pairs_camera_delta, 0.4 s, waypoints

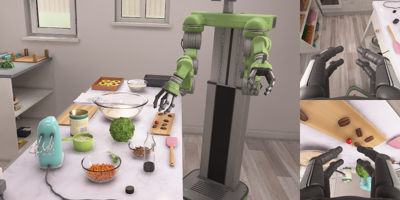R 54 44 1580, -48 88 4, 45 28 -84, 33, tips 18 -25 146, 18 25 147, -18 25 147, -18 -25 147. L 496 -45 1395, -16 88 -45, -98 -9 18, 31, tips 18 24 147, 18 -23 147, -18 -24 147, -18 23 147. Base. Camera 1519, 3 -95 -30

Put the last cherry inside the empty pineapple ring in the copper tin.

R: position x=-31 y=+53 z=+4 rotation rx=+0.1 ry=+0.2 rz=-0.5 index index_x=+0 index_y=+0 index_z=+0 middle middle_x=+0 middle_y=+0 middle_z=+0 ring ring_x=+0 ring_y=+0 ring_z=+0 | L: position x=+0 y=+0 z=+0 rotation rx=-0.1 ry=+0.0 rz=-0.1 grip=-1 thumb thumb_x=+0 thumb_y=+0 thumb_z=+0 index index_x=+0 index_y=+0 index_z=+0 middle middle_x=+0 middle_y=-1 middle_z=+0 ring ring_x=+0 ring_y=+0 ring_z=+0 | base forward=+0 left=+0 turn_left=+0.0
